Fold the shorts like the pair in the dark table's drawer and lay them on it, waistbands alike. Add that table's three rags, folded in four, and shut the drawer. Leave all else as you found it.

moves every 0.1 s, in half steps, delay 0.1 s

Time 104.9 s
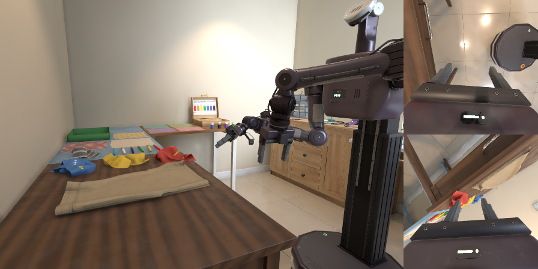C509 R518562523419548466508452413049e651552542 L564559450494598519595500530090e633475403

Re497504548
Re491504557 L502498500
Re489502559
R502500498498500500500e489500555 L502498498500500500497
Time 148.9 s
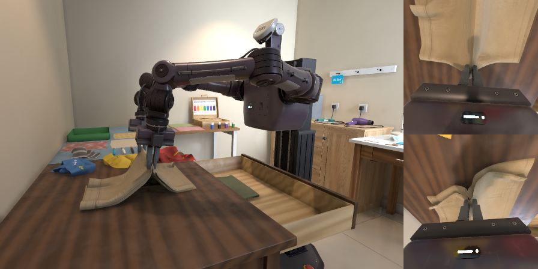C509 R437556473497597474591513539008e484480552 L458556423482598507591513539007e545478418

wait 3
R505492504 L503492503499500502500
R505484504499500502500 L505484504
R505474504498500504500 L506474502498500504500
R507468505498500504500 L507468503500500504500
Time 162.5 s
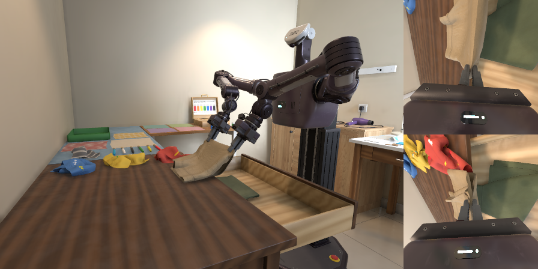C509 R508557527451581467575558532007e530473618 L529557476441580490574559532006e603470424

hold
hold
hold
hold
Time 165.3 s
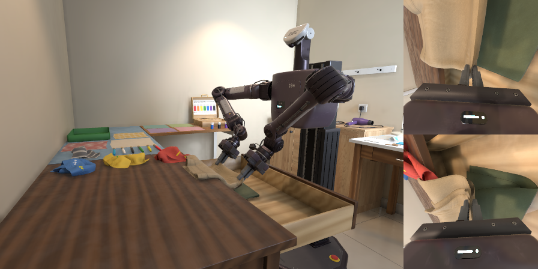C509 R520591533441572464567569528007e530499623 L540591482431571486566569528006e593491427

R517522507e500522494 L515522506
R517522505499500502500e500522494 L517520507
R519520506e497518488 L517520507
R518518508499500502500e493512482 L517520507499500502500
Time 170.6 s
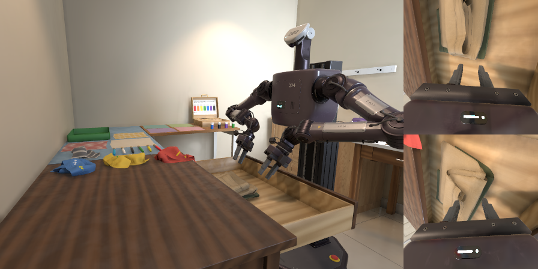C509 R545584536458585466554553566059e555534636 L566584483444583495579555528036e651526419

R502494490505492498500e446506443 L505492489500502496500e498522510
R498492495507492499500e423472440 L504492491500500496500e494518508
R500490489507492499500e416444443 L504492491502500496500e492514508
R503492488507492499500e415424445 L504490491502502496500
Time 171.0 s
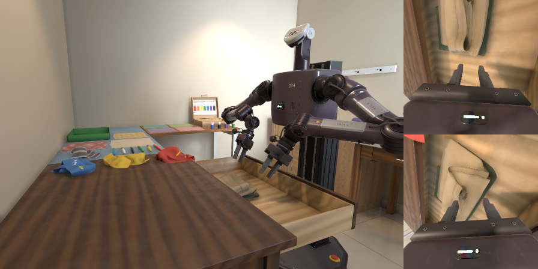C509 R545582534461586467550550571059e541529624 L566583481446584496580553528036e651529421

R498494499510492498506e428408450 L505488489500502494503
R498490495514488497500e441422445 L506484481501502492500
R499488487517482496512e457440438 L508480475502502490504
R504490480517480496500e469454446 L509480473503504488500e483466480
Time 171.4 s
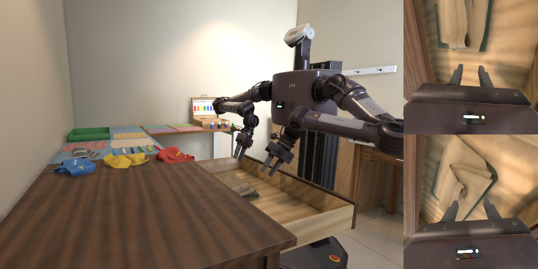C509 R545581532466590472544541580071e527512611 L567579477451587498584548527040e647529420

R504494480517478496504e478464454 L507480473503504488500e485454474
R504496480515476495500e484466465 L505480472502504490500e496450474
R505500478510476496505e488466471 L505480472501506492500e506454481
R505500478510476496500e490466472 L502480468499508493500e509456484
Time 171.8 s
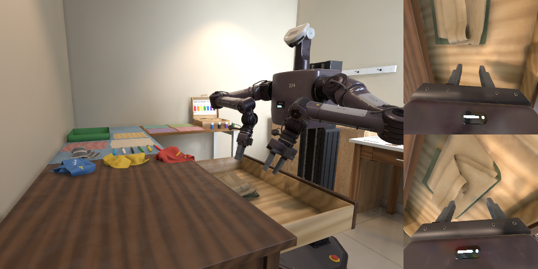C509 R545580527474594478528529591080e523504602 L569575469458591501588540524040e646518415

R505500478510474496505e491466470 L501482468499508493503e507458488
R504500476510474496500e492466468 L497482466499506493500
R504502476510476496504e494468463 L496482464499506493505
R503502477510476498500e494462463 L495482461500508494500
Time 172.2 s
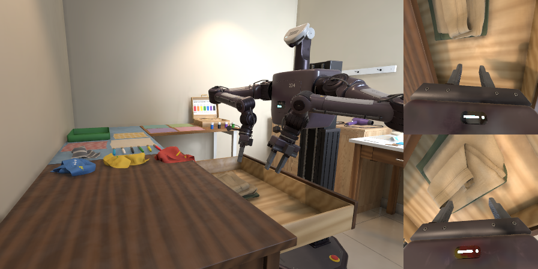C509 R546581522480596481512522597089e521497595 L568571462463593502591536519045e648510413

R503502477510474498505e498464462 L494482458500508494500
R506504476510474496500e499468456 L492482458499508493500e499482497
R506508476510476496505e502470455 L491484455499506493500e494480498
R504508476510476496500 L489484454499506493500e495482496
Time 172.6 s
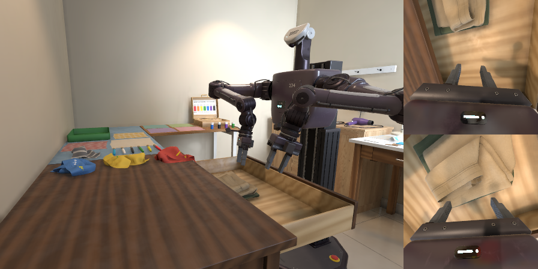C509 R547582516486598486493513599099e521489585 L566568452468595504594531514045e650505412

R502508475510474498505 L489484454499508493503e491482496
R505512474510474498500 L488486451499508491500e484482496
R505514474510476496504 L488486451499506493504e486484496
R504514476510478496500 L487486453499506493500e482488497
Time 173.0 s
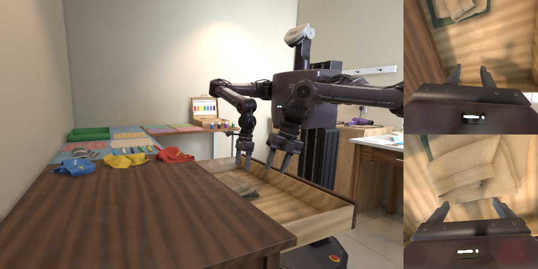C509 R547585510491599492474505596108e522489576 L563565441474596506596525508048e648501411

R503514477510480498500 L490488457499506493500e482488497
R503512482507484499500 L490490468500504496500e484490497
R502508490504488500500 L494492478499502497500
R502504496 L498494488
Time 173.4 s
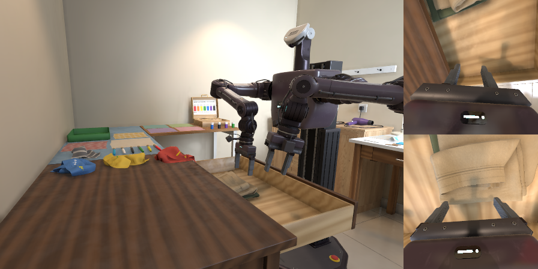C509 R548588505493600497462500592108e524490568 L561563433479597506598521505049e646499411

hold
L501498503
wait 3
R498498504 L500498504
hold
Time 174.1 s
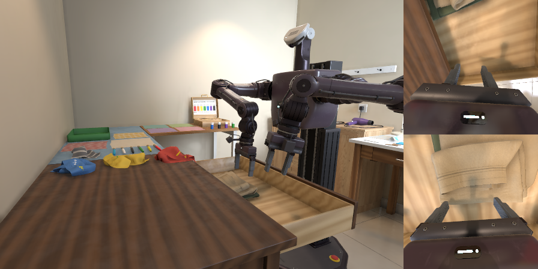C509 R548588505493600497462500592108e524490568 L561563432479597506598521505049e645499410

L500500504500502500500
hold
hold
R501500503
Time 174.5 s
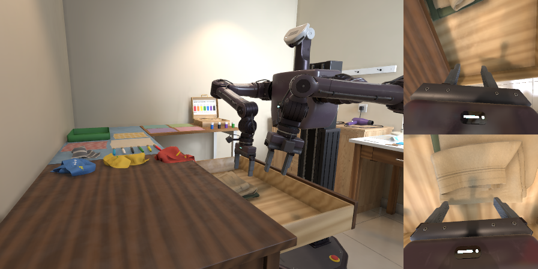C509 R547588505493600497462500592108e524490568 L560563433479598506598521504049e645499410

R501506503
R503512503501500498500
R505518504
R505524504
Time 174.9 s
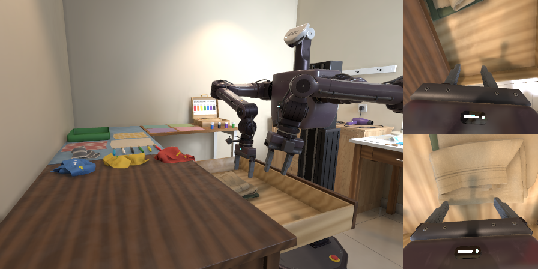C509 R548592506494600498462500592108e524492568 L560563433479598506598521504049e645499410

R506526502499500497500
R505528504
R503528503501500498500
R503526503
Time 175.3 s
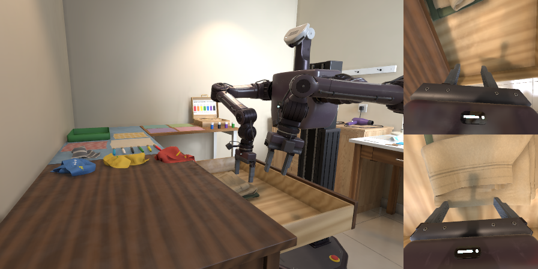C509 R549597506496600498462500592108e524496567 L560563433479598506598521504049e645499410

R503518503501500498500
R503514503
hold
hold
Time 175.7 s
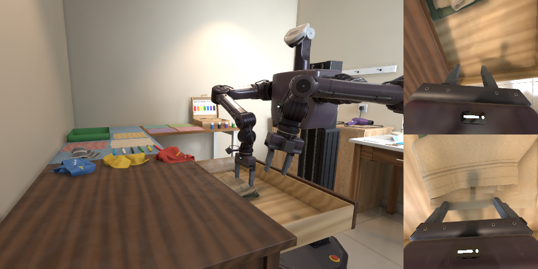C509 R549601506496600499462500592108e525498567 L560563433479598506598521504049e645499410

R502498501
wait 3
R501500503
R501502503
R501504503
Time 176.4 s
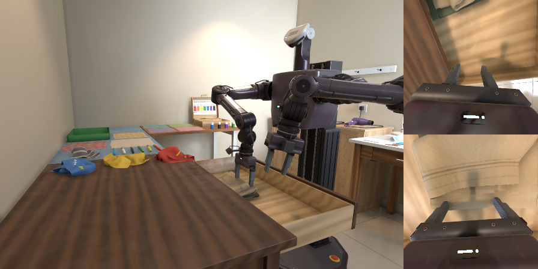C509 R549601506496600499462500592108e525498567 L560563433479598506598521504049e645499410

R501506503
R501508503
R502510501
R500510500
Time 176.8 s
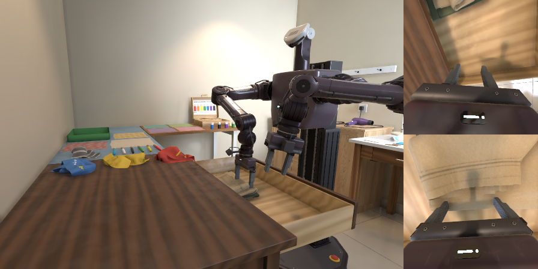C509 R549603506496600499462500592108e525499567 L560563433479598506598521504049e645499410

R499508502
R501506503
R501506503
hold
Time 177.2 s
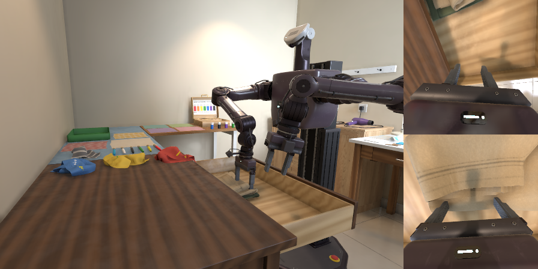C509 R549605506496600498462500592108e525500566 L560563433479597506598521504049e645499410

hold
R499500502
hold
R501500503
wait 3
R499498502
hold
R498496499
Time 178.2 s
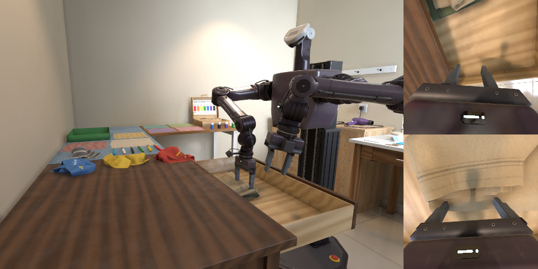C509 R549604506496600499462500592108e525500566 L560563433479597506598521504049e645499410

R496494498500498500500
R491494496
R483498495
R481500494
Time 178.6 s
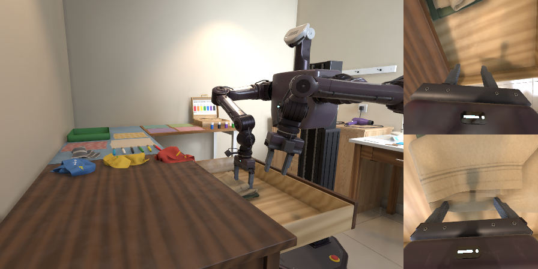C509 R546604505497600499461500592108e525499566 L560563433479597506598521504049e645499410

R481500494499500502500
R482498492
R480498491
R482498492499500502500
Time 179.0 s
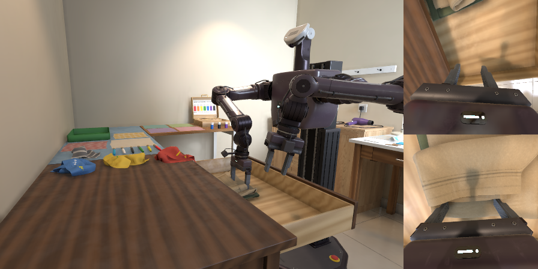C509 R542603503496600499461500592108e525499566 L560563433479597506598521504049e645499410

R481500494
R481500494499500502500
R479498493497502503500
R481498494
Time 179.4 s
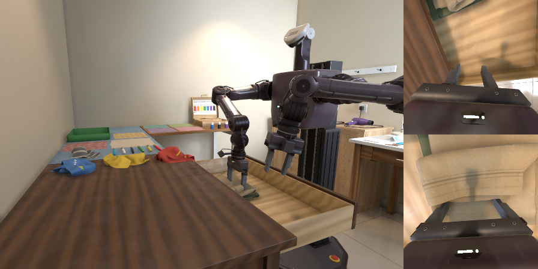C509 R538603501494600497461500592108e525499566 L560563433479598506598521504049e645499410

R481500494499500502500
R481500494
R481498494499500502500
R479498493
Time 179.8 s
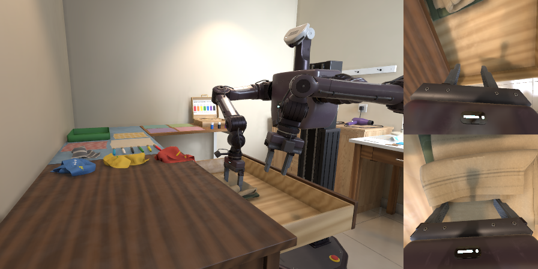C509 R533603499493600497461500592108e525499565 L560563433479598506598521504049e645499411

R481500494499500502500
R482500492
R482498492499500502500
R481498494
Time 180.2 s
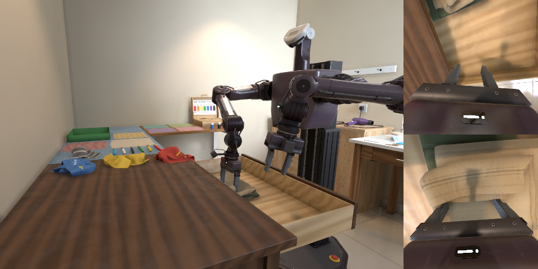C509 R529603497492600497461500592108e526498564 L560563433479598506598521504049e645499411

R481498494499500502500
R481500494
R483500493499500502500
R489498495
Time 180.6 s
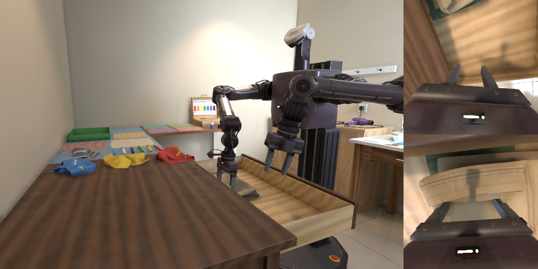C509 R524604495491600497461500592108e526499563 L560563433479598506598521504049e645499410

R492498499499500502500
hold
hold
hold
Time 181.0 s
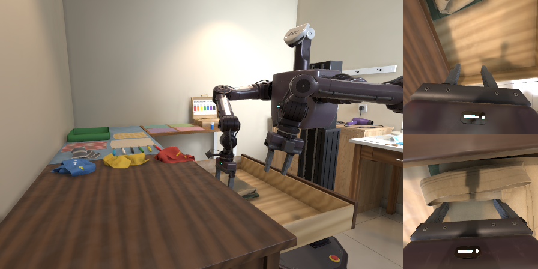C509 R523604495491600496461500592108e526498562 L560563433479598506598521504049e645499410

hold
hold
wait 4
R496498500497500501500
R492498499497500503500
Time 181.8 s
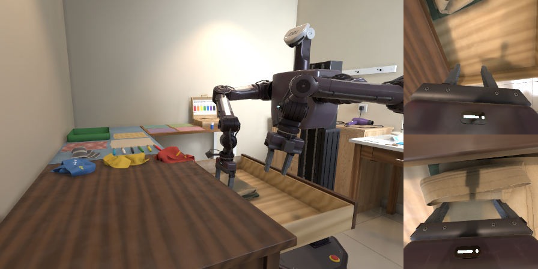C509 R523603495490599496461500592108e526498563 L560563433479597506598521504049e645499410

R488498497498500506500
R484498496497500507500
R483498493497500507500
R483498493497500507500
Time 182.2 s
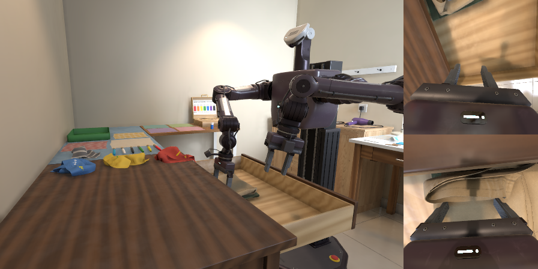C509 R519603493486599494461500592108e526498562 L560563433479598506598521504049e645499410

R483498493497500507500
R481498494497500507500
R481498494496500509500
R481498494496500509500
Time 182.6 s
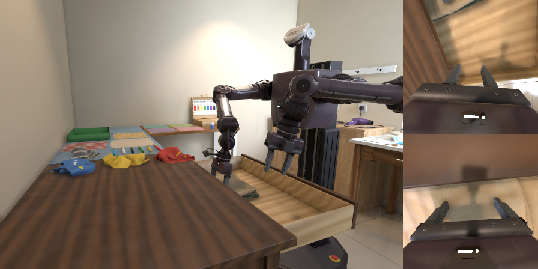C509 R515603492480598492461500592108e526498562 L560563433479598506598521504049e645499410

R483498495497500507500
R483496495497500507500
R483496495497500507500
R481498494497500507500e502498494
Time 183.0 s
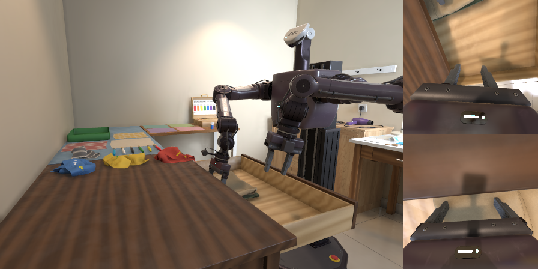C509 R511603490474596490461500592108e527498561 L560563433479598506598521504049e645499410

R481498494497500507500e502498494
R485498494497500507500e502498494
R489498495496500505500
R492498499497500503500
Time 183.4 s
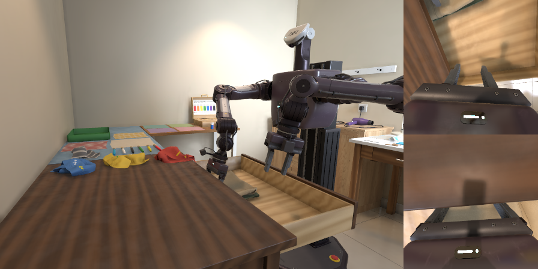C509 R507603488470594487461500592108e527497560 L560563433479597506598521504049e645499410

hold
R499498502499500502500
hold
hold
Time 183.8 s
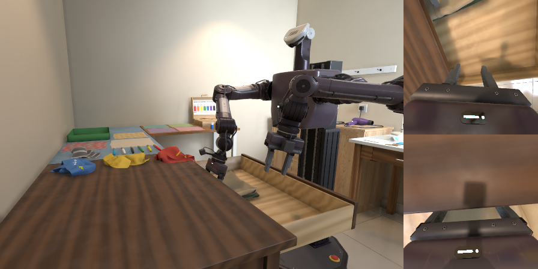C509 R507603488469594487461500592108e527497561 L560563433479598506598521504049e645499411

R509494504
R516488509500500500497
R520482510
R525478513500500500494
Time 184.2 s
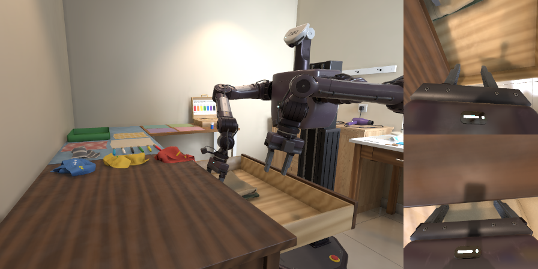C509 R509601489469594487461500592108e526496562 L560563433479598506598521504049e645499411

R527476513
R527474513500500500495
R528476512498502499500
R525476513496506500495
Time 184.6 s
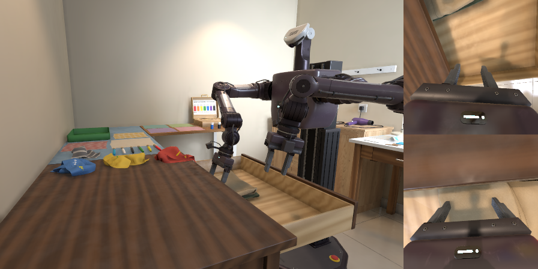C509 R516595492468594486462501593094e525493565 L560563433479597506598521504049e645499411

R521476513489514500500
R516478518485520500496
R515480521484522502500
R513478525484524502496
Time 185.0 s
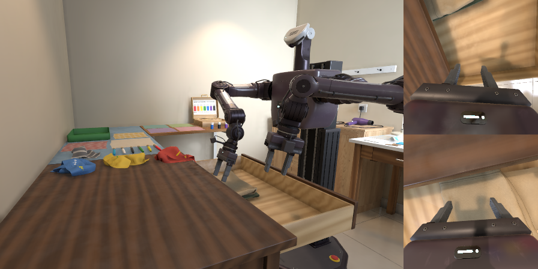C509 R520590496465592481477512597086e523492571 L560563433479598506598521504049e645499410

R512478529483524499500
R509480530483522499496
R508480532484522502500e493494532
R505480535484524502496
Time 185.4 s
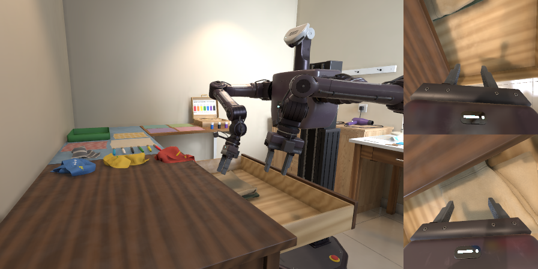C509 R521585502461589475494524597078e522491580 L560563433479598506598521504049e645499411

R502482536482524501500
R500482535482522501496
R499482534485522500500
R498484532485522500496
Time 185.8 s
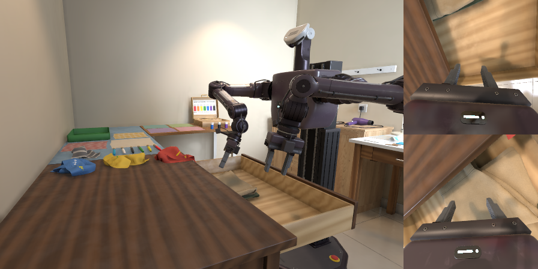C509 R521582509456585472509535593074e521491589 L560563433479598506598521504049e645499411

R494486530484522502500
R493486527482524501497
R492486525481522499500
R492486525481520499500
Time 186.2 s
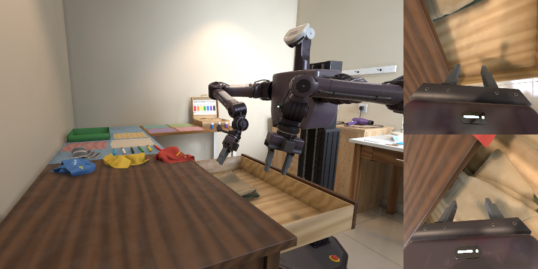C509 R519579515450581468526549583067e522492598 L560563433479597506598521504049e645499411

R490488524481520499500
R491488522479518498495
R491488522479518498500e511500550
R490488524479520498497e513500547
